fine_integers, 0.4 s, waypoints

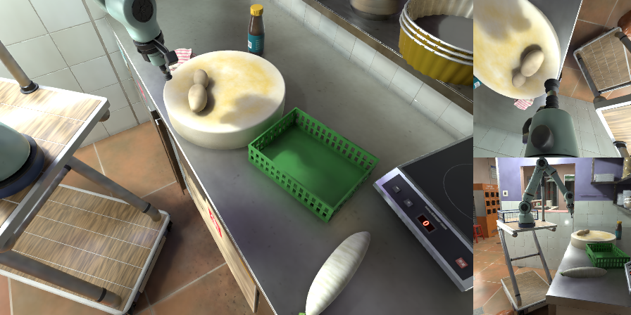R 568 263 1060, 13 9 -99, -32 -94 -13, 40. Camera 935 -281 1553, -19 56 -81, 96 28 -4
56813,26344,106046,-29843,5062,-1727,4000

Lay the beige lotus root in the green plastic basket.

58084,34075,98250,-28466,7601,-2671,4000
